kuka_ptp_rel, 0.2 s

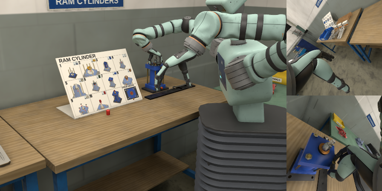R joints 103 84 -99 92 -128 148 -50, 420 -422 156, 0 0 -100, -96 -26 0, 3, tips 15 28 90, 16 51 92, 5 36 62. L joints 74 147 -50 132 129 -69 57, 329 436 308, 0 0 -100, -94 -35 0, 81, tips 13 10 103, 18 -89 104, 3 -90 105. Torso joints 202. Base. Camera 345 1295 576, 8 -94 -33, -100 -9 1

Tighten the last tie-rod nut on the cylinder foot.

R: PTP_REL {A1 -7.35, A2 0.87, A3 8.28, A4 -6.01, A5 8.40, A6 -0.40, A7 17.19}
R: GRIP(0.0)
R: SET_thumb({thumb_x 0.6, thumb_y 6.3, thumb_z -3.6})
R: SET_index({index_x 0.7, index_y -4.7, index_z -3.0})
R: SET_middle({middle_x 0.0, middle_y 0.0, middle_z -1.0})
